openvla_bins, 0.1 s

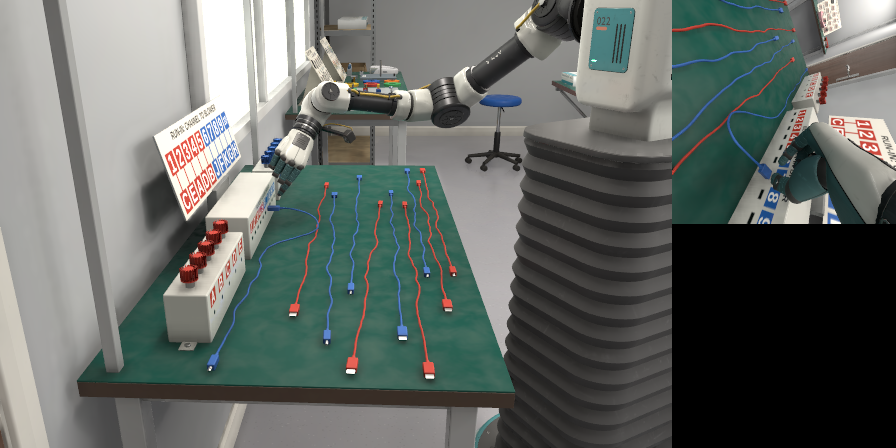R -127 -84 1430, -48 81 35, -4 37 -93, 4, tips 16 33 124, 15 61 126, 6 43 71, -10 40 64, -21 39 58. Base. Camera 507, -1 -94 -35

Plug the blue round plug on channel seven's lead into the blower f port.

129 125 128 128 142 129 2 128 129 127 128 125 127 128 128 128 128 128 128 128 128 128 128 128 128
